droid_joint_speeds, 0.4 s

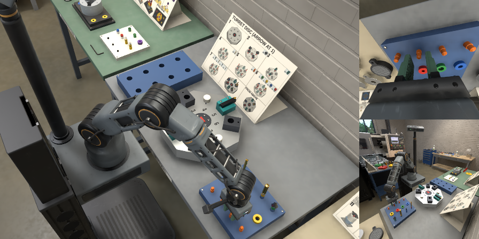R joints 58 39 94 0 47 -58, 321 -423 78, 0 0 -100, 1 100 0, 29. Torso joints 527. Base. Camera -91 -718 1153, 34 52 -78, 85 -52 2

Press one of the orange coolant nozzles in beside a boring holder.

[0.00, 0.12, 0.00, 0.00, -0.13, 0.00, 1.00, 0.000, 0.000, 0.000, 0.000]
